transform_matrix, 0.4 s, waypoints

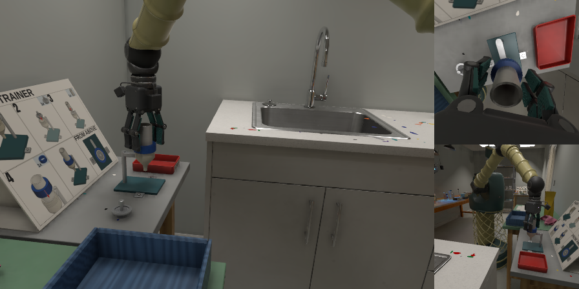R 880 -356 135, 0 0 -100, 3 -100 0, 70. Camera 215 171 404, 59 -74 -31, -77 -63 4
matrix: 0.999 0.035 -0.002 0.880 0.035 -0.999 0.004 -0.356 -0.001 -0.005 -1.000 0.135; gripper: 0.070

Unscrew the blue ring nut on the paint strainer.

matrix: 0.999 0.035 0.002 0.880 0.035 -0.999 0.003 -0.356 0.002 -0.003 -1.000 0.130; gripper: 0.047
